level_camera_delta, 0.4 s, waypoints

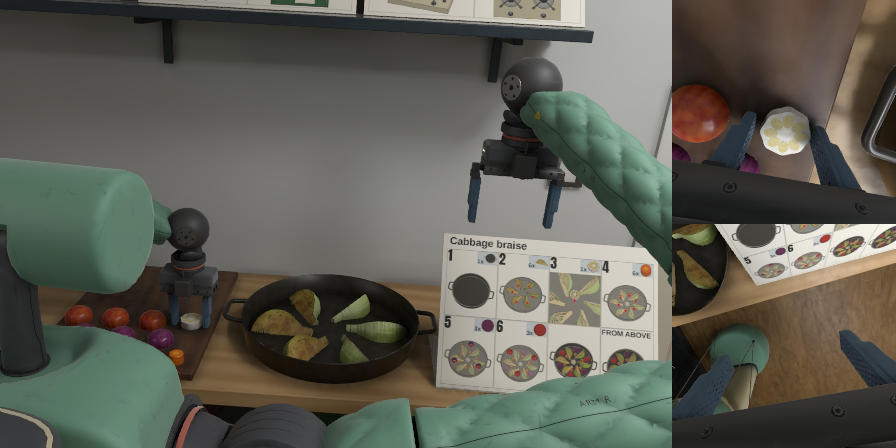R 300 326 915, 0 100 0, 100 0 -9, 110. L -276 669 1125, 0 100 0, 99 0 -10, 57. Camera 705, 2 36 93, 100 -5 0

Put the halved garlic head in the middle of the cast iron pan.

R500500499500500500500 L500502499500500500500
